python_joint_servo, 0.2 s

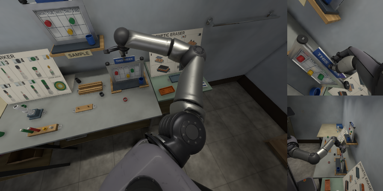R joints 108 66 80 101 -117 -79 66, 554 -300 1024, 3 -2 -100, 87 -48 4, 2, tips 12 30 105, 20 45 106, 5 45 106, -9 35 50. Torso joints 754. Base. Head -43 59. Camera 100 -48 1411, 38 -35 -86, -68 -74 0
arm.servo_j([1.891, 1.151, 1.399, 1.768, -2.040, -1.373, 1.151])
arm.gripper.move(0.002)
arm.move_thumb(0.012, 0.030, 0.105)
arm.move_index(0.020, 0.045, 0.106)
arm.move_middle(0.005, 0.045, 0.106)
arm.move_ring(-0.009, 0.035, 0.050)
torso.move(0.754)
base.move(0.000, 0.000, 0.000)
head.move(-0.745, 1.028)

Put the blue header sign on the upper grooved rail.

arm.gripper.move(0.006)
arm.move_thumb(0.013, 0.028, 0.105)
arm.move_index(0.020, 0.048, 0.106)
arm.move_middle(0.005, 0.048, 0.106)
